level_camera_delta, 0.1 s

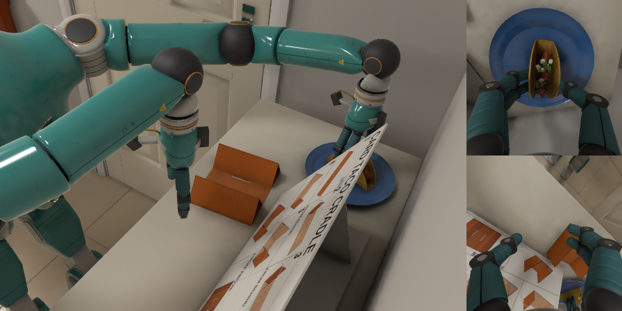R -63 559 515, -1 100 0, -18 -1 98, 72, tips 0 -45 145, 12 44 146, -12 44 146. L 295 632 697, 3 100 -5, 76 1 65, 38, tips 0 27 145, 12 -27 146, -12 -28 146. Base. Camera 686, 3 68 74, 100 -5 0

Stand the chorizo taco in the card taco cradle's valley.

Rt500500500i500500500m500500500 L500492500500500500485t500491498i500507498m500507498
